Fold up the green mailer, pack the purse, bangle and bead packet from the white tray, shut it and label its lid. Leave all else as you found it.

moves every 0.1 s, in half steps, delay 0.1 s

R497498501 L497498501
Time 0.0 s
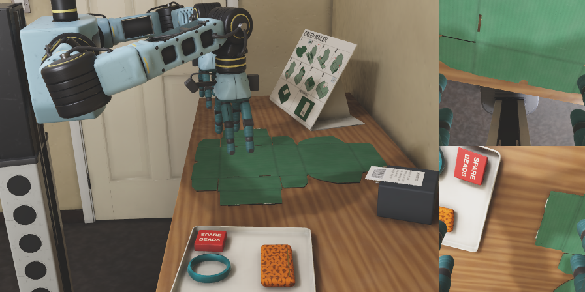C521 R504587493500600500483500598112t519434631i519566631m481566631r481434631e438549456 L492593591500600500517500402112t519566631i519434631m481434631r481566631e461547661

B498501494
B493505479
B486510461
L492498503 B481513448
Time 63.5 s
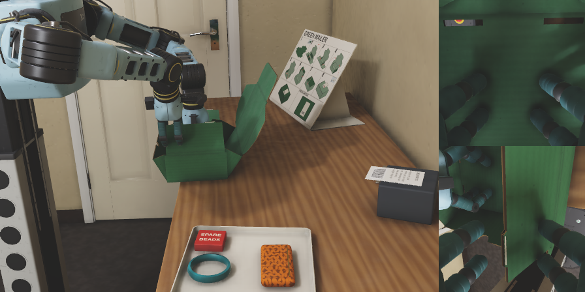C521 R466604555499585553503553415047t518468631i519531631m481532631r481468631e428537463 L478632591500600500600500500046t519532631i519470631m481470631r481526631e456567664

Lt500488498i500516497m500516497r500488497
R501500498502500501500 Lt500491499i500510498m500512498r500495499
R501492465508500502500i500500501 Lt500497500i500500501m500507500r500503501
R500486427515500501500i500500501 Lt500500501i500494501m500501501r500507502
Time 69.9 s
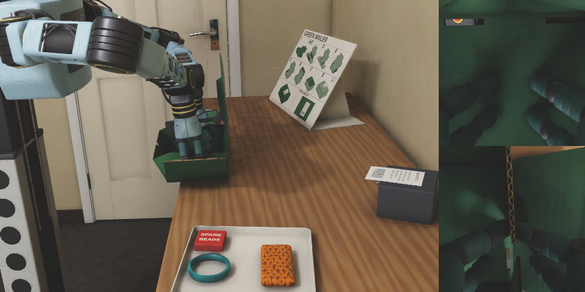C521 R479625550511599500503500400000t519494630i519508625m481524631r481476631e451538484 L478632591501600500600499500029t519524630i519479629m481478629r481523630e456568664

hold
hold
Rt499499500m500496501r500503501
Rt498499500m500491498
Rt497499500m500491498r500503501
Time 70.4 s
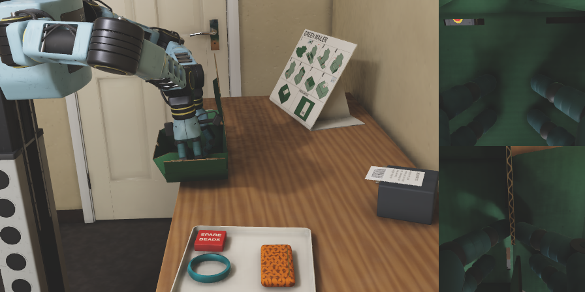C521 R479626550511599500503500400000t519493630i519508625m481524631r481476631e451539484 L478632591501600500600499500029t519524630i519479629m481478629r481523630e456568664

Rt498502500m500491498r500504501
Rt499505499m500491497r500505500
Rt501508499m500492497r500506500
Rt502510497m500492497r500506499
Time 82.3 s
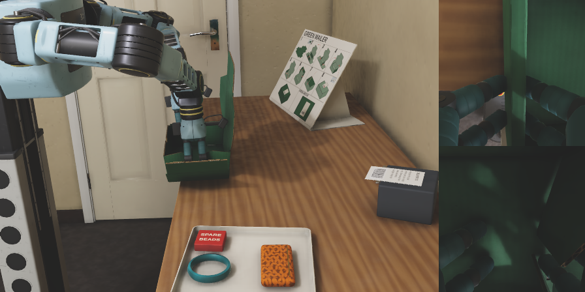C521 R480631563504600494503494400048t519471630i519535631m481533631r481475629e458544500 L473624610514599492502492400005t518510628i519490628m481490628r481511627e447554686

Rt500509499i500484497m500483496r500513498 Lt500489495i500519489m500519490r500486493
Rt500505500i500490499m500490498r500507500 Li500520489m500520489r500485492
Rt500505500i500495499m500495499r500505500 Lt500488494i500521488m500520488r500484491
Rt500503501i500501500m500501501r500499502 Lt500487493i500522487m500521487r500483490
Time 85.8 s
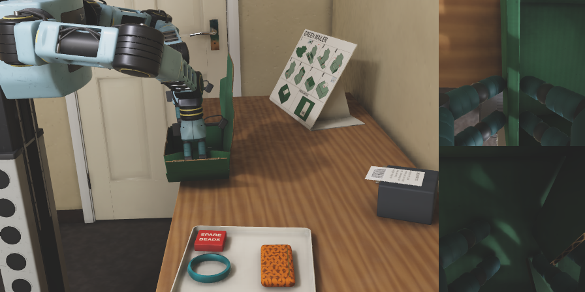C521 R480632563504600494503494400041t518473630i519531631m481528631r481481629e459544500 L474619610510599486502486401012t518514627i519486627m481487626r481514626e446553688

L506468529479502516500t500503501i500497501m500497501r500502501
L503494530487500509500t500504502i500495502m500495502r500504502
L499512520t500506503i500493503m500493504r500506504
L498520508t500505502i500494502m500493503r500506503
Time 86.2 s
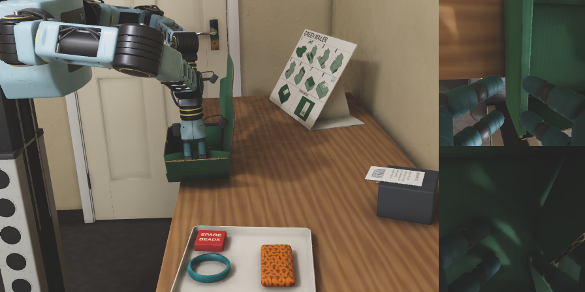C521 R480632563504600494503493400041t518474630i519531631m481528631r481481629e459544500 L474614615502597474503474403018t518517629i519484628m481484628r481516628e439550695

L500522500i500495502r500505502
L501520498t500503501m500496501r500504501
Rt500495501m500503500r500488502 Lm500498501
Rt500502501m500499500r500497502 Lr500504502
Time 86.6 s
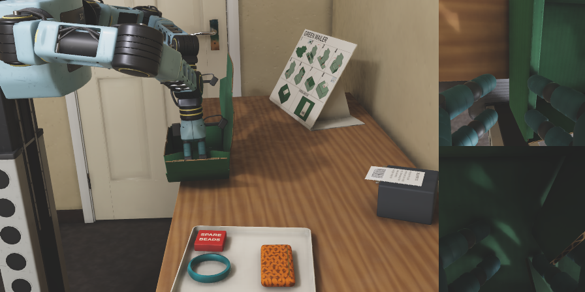C521 R480632563505600494503493400041t518473630i519531631m481528631r481481629e459544500 L474616615502596473503473404027t518522630i519478630m481478630r481521629e438550696

R497518492t500496501m500503500r500488502
hold
Rt500502501m500498500r500498502 L500516496504500502500t501502502r500504503
Rt500497501m500501500r500490502
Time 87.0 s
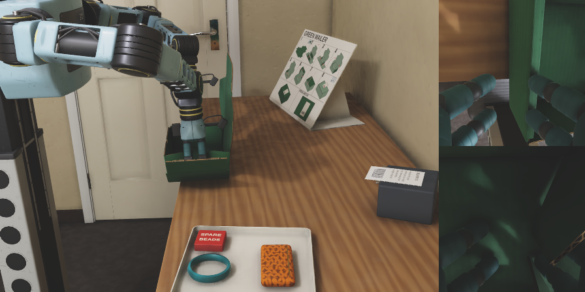C521 R480632563505600493503493400043t518472630i519531631m481530631r481479629e459544500 L474616615502596473503473404028t518522630i519478631m481477631r481521630e437550696

Rt500503501m500497500r500497502 Lr500505503
Rr500498502
Rr500496502 L500514496t501509501i500494500m500494500r500512502
Rr500497502 L500502496t500522500i500483500m500484500r500525501
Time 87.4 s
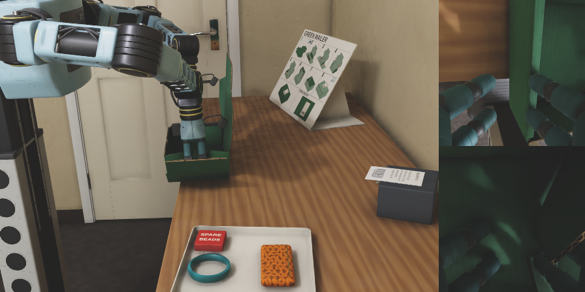C521 R480632563505600494503493400041t518473631i519531631m481528631r481481629e459544500 L474616616501596472503472404029t519522631i519478631m481477631r481521630e437550696

L500488496504500500500r500528500
L491468500506500492500t500509499r500519500
L480456508504496487500t500500499i500495500r500502499
Rt500495501m500503500r500488502 L483462516500480496500t500497500r500495500
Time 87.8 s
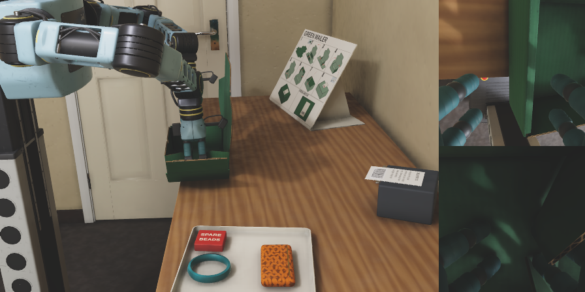C521 R480632563504600494503494400041t518474631i519531631m481528631r481481629e459544500 L473613616503597475503474403063t519542631i519462631m481463631r481546631e437550696

L489474522490462511500r500494500
L499484524485450522500
L500488527481446526500
L500488527481446526500
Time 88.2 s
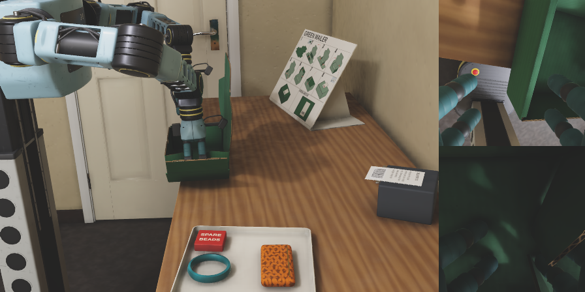C521 R480632563505600494503493400043t518471631i519531631m481530631r481478629e459544500 L472608620504595470526470408062t519539631i519461631m481462631r481540631e431547700

L500486527481446526500
L500486527481446524500
L502488528481446526500
L504490529480448528500
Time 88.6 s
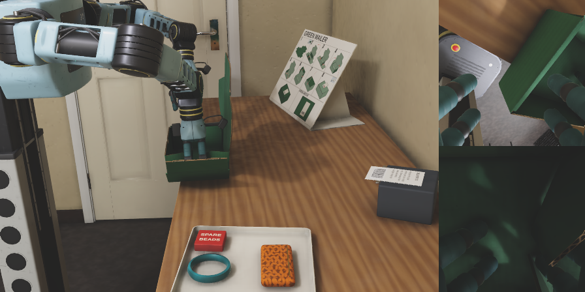C521 R480632563505600494503493400043t518471630i519531631m481530631r481478629e459544500 L472605625501592460559467427062t519539631i519461631m481462631r481540631e424545704

L508488529478450527500
Rt500501500m500497500r500494502 L513490528475452528500
Rt500504501m500496500r500499502 L517492528470454530500
L525492530466458533500
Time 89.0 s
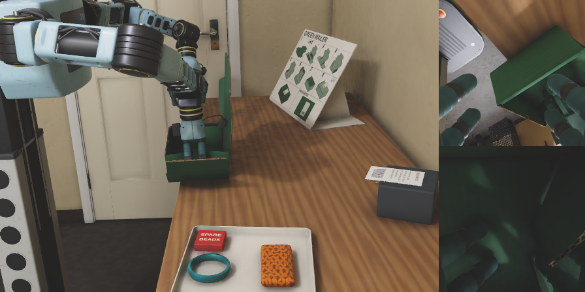C521 R480632563505600494503493400043t518472630i519531631m481530631r481479629e459544500 L473603629500585447584471454062t519539631i519461631m481462631r481540631e417544707

L530494530465462532500
L533494529463464531500
L536494526462464533500
L545496526460464532500
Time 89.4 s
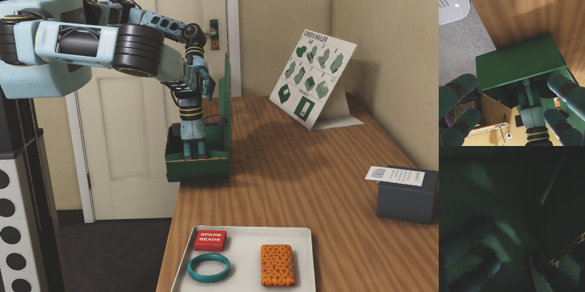C521 R480632563505600494503494400041t518474631i519531631m481527631r481481629e459544500 L478602635499571430596482481062t519539631i519461631m481462631r481540631e414543707

L556498523460466532500
Rt500495500m500504500r500488502 L582504513465474527500e558522481
Rt500501500m500499499r500496501 L606508501470482521500e586534466
R497522492t500495501m500503500r500488502 L624510487478490514500e609540449
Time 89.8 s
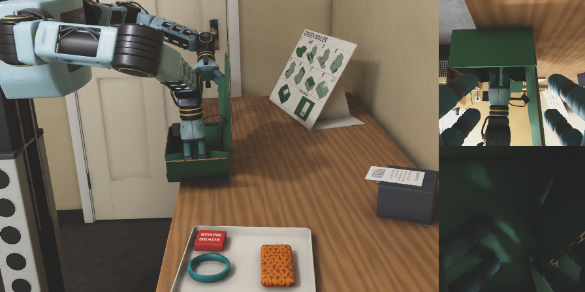C521 R480632563505600494503493400041t518474631i519531631m481528631r481481629e459544500 L487602638501555416600498500062t519539631i519461631m481462631r481540631e418546706

R497524492 L621514475484496510500
Rt500502501m500498500r500498502 L589510450490498506500
Rt500496501m500501500r500489502 L549506431
Rt500502501m500497500r500497502 L508500442
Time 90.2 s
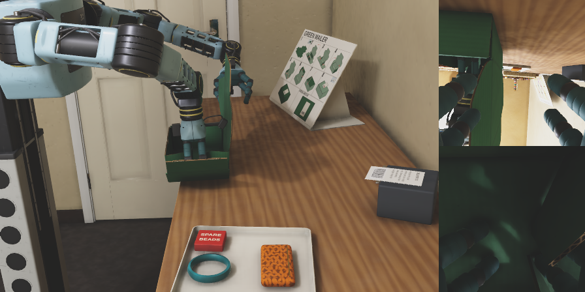C521 R480632563505600494503494400042t518473630i519531631m481529631r481480629e458544500 L509603633500544410600507504062t519539631i519461631m481462631r481540631e437553696

L479498465
Rt500496501m500501500r500489502 L458496482
Rt500502501m500498500r500497502 L444496482
Rt500499501m500502500r500493502 L444496473
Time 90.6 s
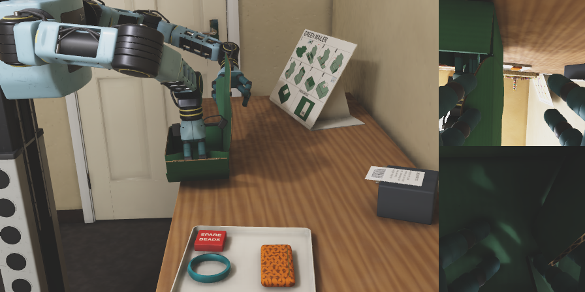C521 R480632563505600494503494400041t518473630i519531631m481529631r481480628e459544500 L505603627501544410600506505062t519539631i519461631m481463631r481540631e436554696

Rt500495501r500489503 L449496464m500497500
Rt500502501m500498500r500497502 L459498456m500495501
Rt500495501m500501500r500488503 L471498450m500493501
Rt500499501m500497500r500492503 L488500447m500492501
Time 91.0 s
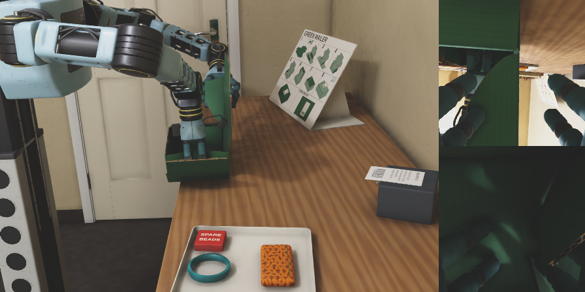C521 R480632563505600494503494400041t518473630i519531631m481529631r481481628e459544500 L497603621501544410600506505062t519539631i519461631m481465631r481540631e431552700

Rt500502501r500497503 L501500447m500493500
Rt500496501m500502500r500489503 L512500448m500494500
Rt500502501m500498500r500497503 L518500453m500495500
L516500468
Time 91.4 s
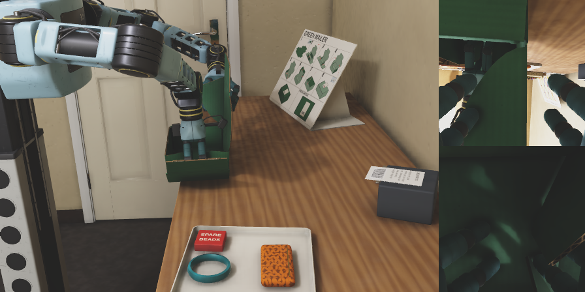C521 R480632563505600494503494400041t518473630i519531631m481528631r481481628e459544500 L496603613501544410600506504062t519539631i519461631m481460631r481540631e433553698

Rt500495501m500502500r500489503
Rt500501501m500498500r500497502 Lm500501500
Rt500495501m500503500r500489502
Lm500502500
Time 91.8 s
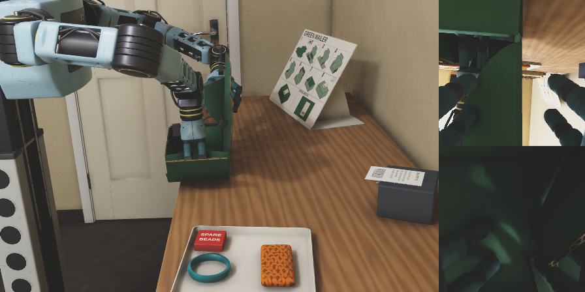C521 R480632563505600494503494400041t518473630i519531631m481529631r481481628e459544500 L498602610501544410600506504062t519539631i519461631m481457631r481540631e436554696

Rt500499502m500502500r500493503 L500502496t500494500i500506500m500505500r500494500
Rt500496502r500489503 L502502492t500488500i500512500m500512500r500488500
L502502487t500488500i500512500r500488500
Rt500503501m500496500r500498502 L501502485t500488500i500512500m500512500r500488500
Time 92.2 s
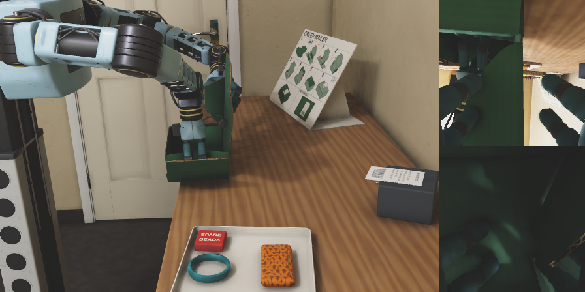C521 R480632563505600494503494400042t518473630i519531631m481531631r481480628e458544500 L498603609501544410600506504047t519531631i519468631m481461631r481533631e436554696

Rt500496501m500501500r500489502 L501500485t500487500i500512500m500512500r500488500
Rt500503501m500496500r500498502 L502500483t500488500i500512500m500512500r500487500
L502500481t500498499i500504499m500505499r500496499
Rt500499502m500497500r500492503 L501500480t500498498i500504498m500507498r500495497
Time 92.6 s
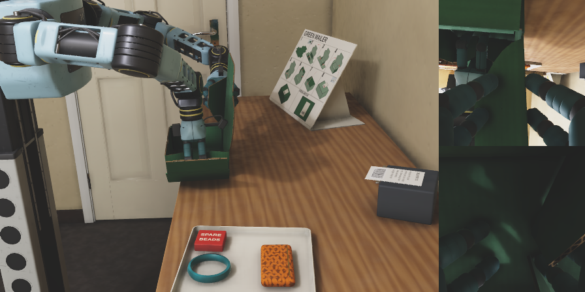C521 R480632563505600494503494400041t518473630i519531631m481529631r481481628e459544500 L498603607501544410600506504020t519518632i519482631m481470632r481520632e437554695

Rt500501501r500497502 L500500482t500492497i500510497m500514497r500489496
L502500483t500492498i500508498m500511498r500490497
Rt500495501m500503499r500488502 L501500485i500507498m500510498r500491498
Rt500501501m500499499r500496502 L502500487t500495499i500504499m500508498r500493498
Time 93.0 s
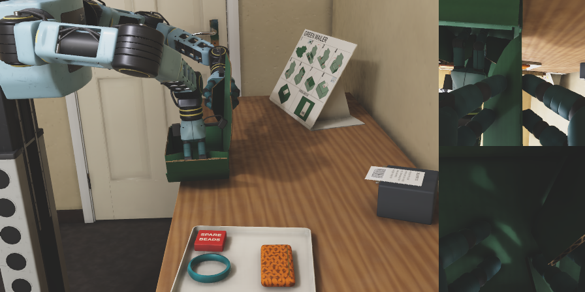C521 R480632563505600494503494400040t518474630i519531631m481528631r481482628e459544500 L499603605501544410600506504010t519514630i519488629m481477630r481514629e438555695

Rt500495501m500503500r500488503 L502500487t500495499i500505498m500507498r500492498
L502500487498500499500t500494498i500506498m500507498r500492497
Rt500501501m500498500r500497503 L501500489t500494498i500507497m500506498r500491497
Rt500495501m500501500r500489503 Lt500494498i500508497m500506499r500491497
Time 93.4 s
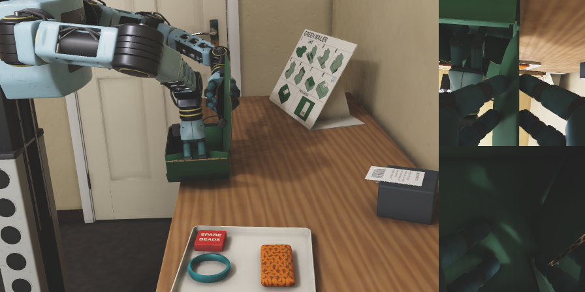C521 R480632563505600494503494400041t518473629i519531631m481530631r481481628e459544500 L499603604501544410600506504006t519512629i519490628m481482629r481512629e439555694

Rt500501501m500497500r500496503 Lt500494498i500509496r500491497
Rt500498501m500501500r500493503 L497500492t499494497i500510495m500504499r500490496
Rt500495501r500488503 L495500491t499493497i500511495m500504499r500489496
Rt500501501m500497500r500497503 Li500512494m500504498r500489495
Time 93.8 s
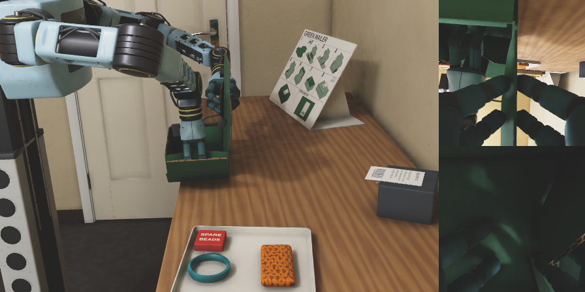C521 R480632563506600494503494400041t518474629i519531631m481530631r481481628e459544500 L499603603502544410600506505002t519509628i519492628m481487628r481509628e439555694

Rt500495502m500501500r500488503 L495498493t500493497i500512494m500508496r500489495
Rt500501502m500497500r500495503 Li500513494m500508496r500488495
Rr500497503 Lt500492497i500514493m500508496r500487494
Rt500495501m500502500r500488503 Lt500491496i500515492m500509496r500486493
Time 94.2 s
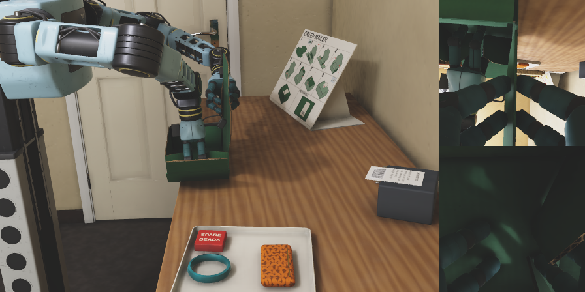C521 R480632563506600494503494400041t518474630i519531631m481529631r481481628e458544500 L499603603502543410600506505000t519509628i519493627m481489627r481509628e439555694

Rt500501501m500498500r500496503 Lt500490495i500516491m500510495r500485492
Rt500495501m500502500r500489503 Lt500489495m500511495r500484492
Rr500488503 Li500518490m500512494r500483491
Rt500501501m500498500r500497503 Lt500488495i500519489m500513494r500482491
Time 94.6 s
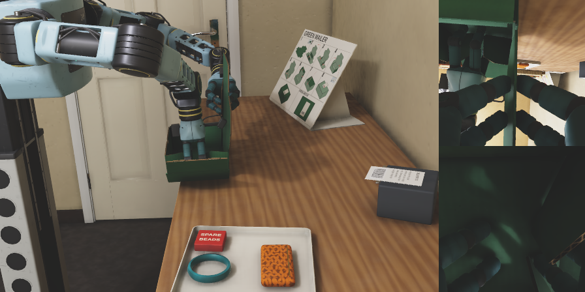C521 R480632563506600494503494400041t518474630i519531631m481529631r481481628e458544500 L499603603502544410600506505000t519509628i519493627m481490627r481508628e439555694

Rt500495501m500501500r500488503
R499500497500500500500t500501501m500497500r500496503 Lt500489495i500518489m500512494r500483491
Rt500498502m500501500r500493504
Rt500495501r500489503
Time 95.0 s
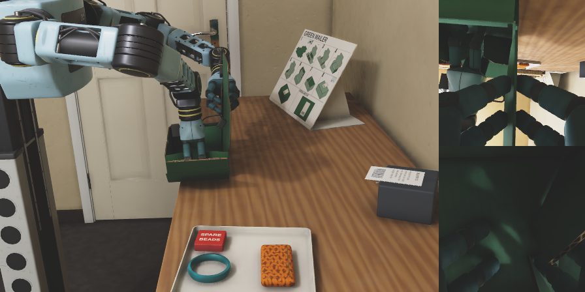C521 R480632563506600494503494400041t518473630i519531631m481529631r481480628e458544500 L499603603502543410600506505000t519509628i519493627m481490627r481508628e439555694

Rt500502501m500498500r500497503
Rt500496500m500501500r500489502
Rt500503500m500497500r500496502
Rt501500500m500501500r500494502
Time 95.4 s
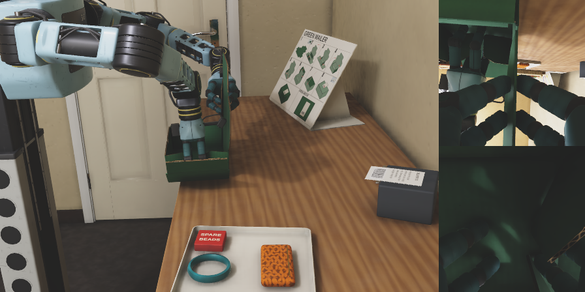C521 R480632563507600494503494400043t518471631i519531631m481529631r481480629e458544499 L499603603502544410600506505000t519509628i519493627m481490627r481508628e438555694

R499500497500500500500m500498500r500493502
Rt500503500m500498500r500498502
Rt500496500m500502500r500489502
Rt499502500m500498500r500498501
Rt500496500m500502500r500491501 Lm500513493r500484492
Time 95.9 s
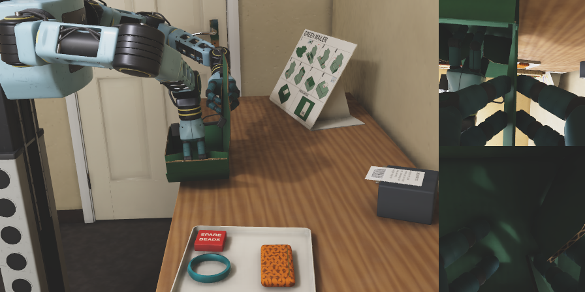C521 R480632563507600494504494400043t519472631i519531631m481529631r481479630e458543499 L499603603502544410600506505000t519509628i519493627m481490627r481508628e438555694

R498500499500500500500r500490501
Rr500492501
Rt500505500m500497500r500501501
hold
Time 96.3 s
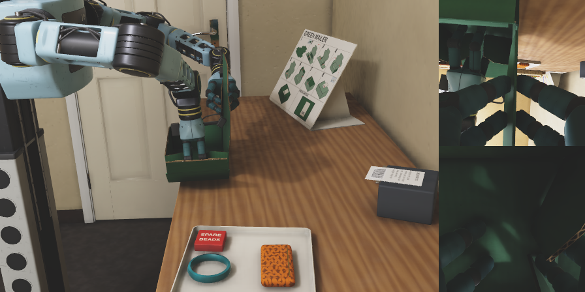C521 R480631563507600494504494400045t519470631i519531631m481530631r481474630e458543499 L499603603502544410600506505000t519509628i519493627m481490627r481508628e438555694

Rt500504500 L495500497t500493497i500512493m500509495r500490495
Rt500498500i500501500m500501500r500498501 L488500497500500496500t500498499i500503498m500502499r500498499
Rt500493500i500503501m500504500r500492501 L482498500501500494500t500502500i500499500m500499500r500502500
Rt500491500m500506500r500489501 L480498510501500494500t500504500i500497500m500497500r500503500
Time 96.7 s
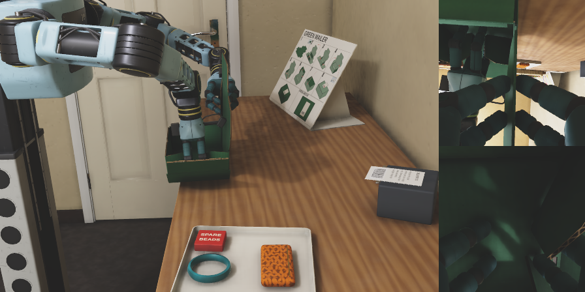C521 R480631563507600494503494400042t519473631i519531631m481529631r481477631e458543499 L498603603502543410600505505001t519509628i519492628m481489627r481509628e438555694

Ri500503500m500505500r500487500 L482500523t500508501i500492501m500492501r500507501
Rr500487500 L489500532t500516502i500482503m500483503r500515502
Rr500489500 L491500538t500515502m500480503r500517502
Rr500491500 L491500538t500509501m500481502
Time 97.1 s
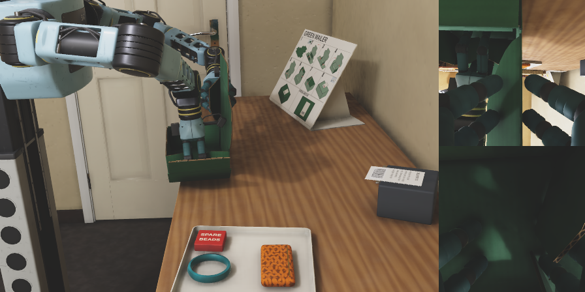C521 R480631563507600494504494400053t519465631i519535631m481534631r481467630e458543499 L496603607503544410600503505025t519522630i519481630m481478629r481520630e434554697

L491500536m500487502r500505501
Rr500495501 L494498535m500498501
L488498534506502496500i500498500m500504500r500499500
Rr500499501 L467500531521508488500
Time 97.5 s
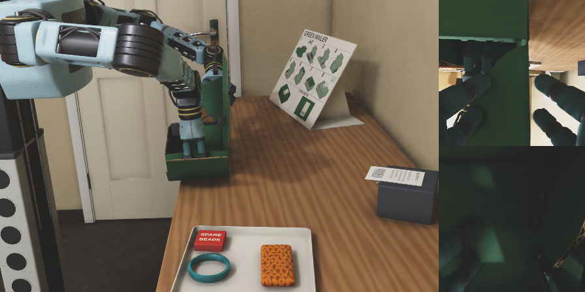C521 R480631563507600494504494400054t519465631i519535631m481534631r481461631e458543499 L495603614503544410600502505038t519527631i519473631m481464631r481529631e431553699

R497502496r500500501 L446500529539516479500m500506500
R498504495495500502500r500502501 L431500527549522473500m500505500
R499504493r500502501 L426500524552522470500
R501496485494500499500r500502501 L424502523553522473500r500496499
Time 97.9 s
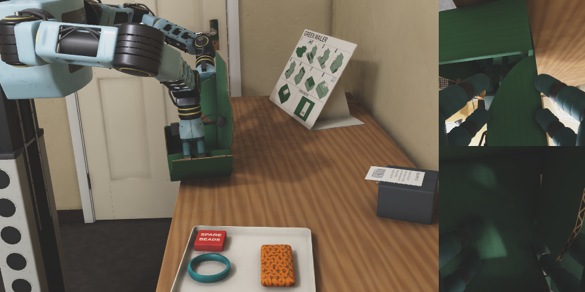C521 R480631563506600494504493400054t519465631i519535631m481535631r481462631e458543499 L486603620503562422599489495039t519527631i519472631m481471631r481533631e425548703

R502484477497500496500r500502501 L427504518553524473500r500493499
R501472467499500493500r500503500 L432504507555526473500
R495458464500500491500 L436506489555526473500r500499500
R492446463500500491500 L442508468554526475500
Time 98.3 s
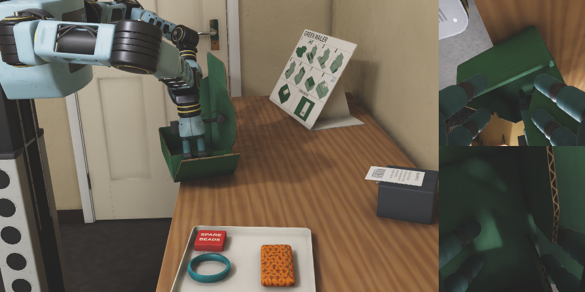C521 R480628559509599492504492400054t519465631i519535631m481535631r481464632e458541497 L473605623506584445594477475039t519527631i519472631m481472631r481527631e417543707

R491434464 L449510449553528477500
R488420465502500496500 L457512432553530479500e617514446
R484410465508500497500 L465512421552532481500e646514415
R478406463523498502500 L478510407548538483500e658512386
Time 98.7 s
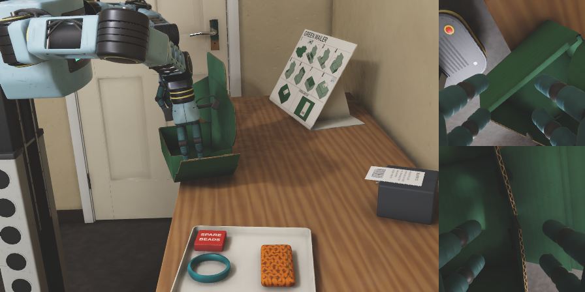C521 R479616553513599493504493400054t519465631i519535631m481535631r481465632e454535489 L465607615512596473584476452039t519527631i519472631m481472631r481528631e428545702

R473410460540496509500 L491508395542544487500e651508360
R471418459551494514500 L503504388537548492500
R470432452557494516500 L511504394531552495500
R472458424557496519500 L521508421522558500500
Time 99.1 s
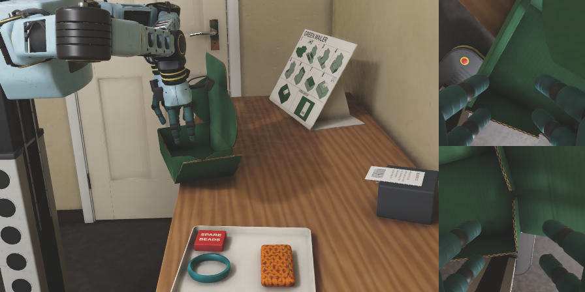C521 R474600547508598517506516402054t519465631i519535631m481535631r481465632e440531472 L464609598515599495566486426039t519527631i519472631m481472631r481528631e454546680

R476486399555498520500 L526516455516562503500
R482514382550498516500 L532522484511562505500
R485534379547500509500 L535530501507562508500
R489548381544500506500 L533548509504558511500
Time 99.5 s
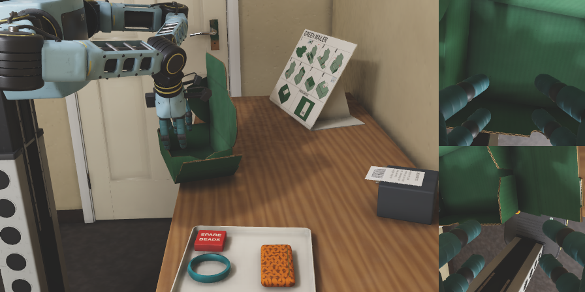C521 R470598530498588548505548412054t519465631i519535631m481535631r481465632e414538457 L469612589512599501535497406039t519527631i519472631m481472631r481528631e462546665

R490560388538500503500 L531564513503550512500
R492576407532500502500 L530572512500536513500
R492590434524500501500 L528570511498522513500
R493594472513500500500 L523562507497510510500
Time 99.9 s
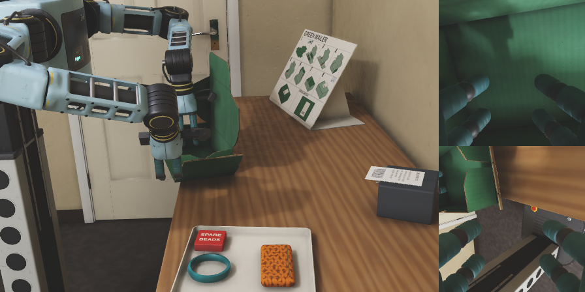C521 R468609511497573568503568427054t519465631i519535631m481535631r481465632e401541454 L474623591504600501507500400039t519527631i519472631m481472631r481528631e462549665

R494584508506500501500 L515554505499502506500
R495554542503500499500 L507548504
R497522561504500497500 L501540503
R506490565507500495500e525496503
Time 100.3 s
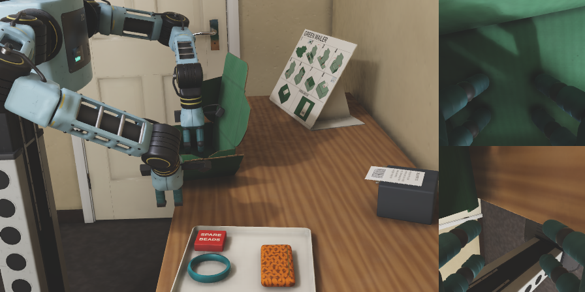C521 R467623513497570572503572431054t519465631i519535631m481535631r481465632e406544455 L477632591500600500505500400039t519527631i519472631m481472631r481527631e461554663

R517472562511500492500e520498505 L498522504t500501501r500501501
R527462558513500491500e516498503 L498520504499500502500i500500501
R527460558514500489500e516500503 Lt499501501m500501501r500502501
R525462559512500488500 Lt499502501
